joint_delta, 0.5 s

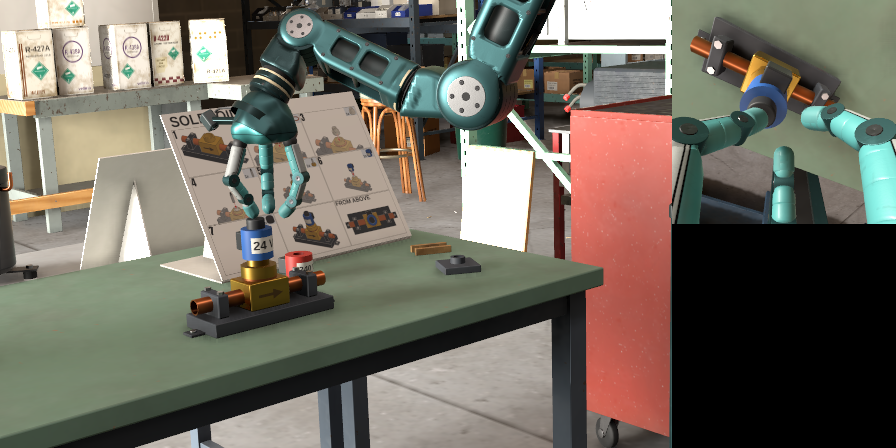R joints -8 19 96 34 -91 129, 499 126 159, 1 1 -100, -39 -92 -2, 33, tips 0 -24 151, 22 13 153, -22 13 153. Torso joints 845. Base. Camera -461 1349 444, 56 -81 -20, -83 -56 -5

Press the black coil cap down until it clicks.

R506464634507466519532t500483501i514508500m487508500 B500500500
